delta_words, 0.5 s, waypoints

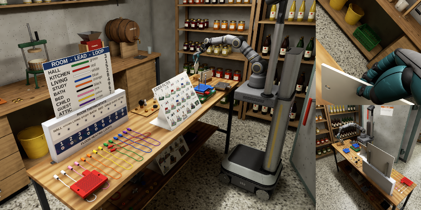R 337 628 2191, -2 99 -12, -90 3 43, 0, tips 12 34 104, 18 44 105, 4 45 105. Base. Camera 823, -2 44 90, 100 4 0

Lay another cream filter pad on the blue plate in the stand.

R left 65 up 52 near 86 tipaway 22 ccw 32 tipright 19 open 1t504528485i498482490m500492496 B500500500
